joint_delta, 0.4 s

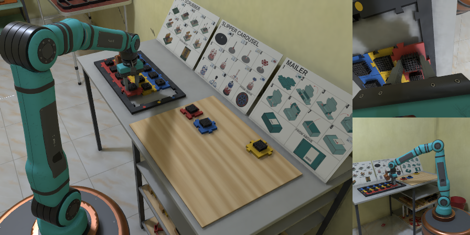R joints -27 4 114 0 62 -53, 591 266 52, 0 0 -100, -98 19 0, 41. Camera -84 -807 893, 51 58 -63, 76 -66 2

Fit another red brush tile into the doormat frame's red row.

R500502502499497501490
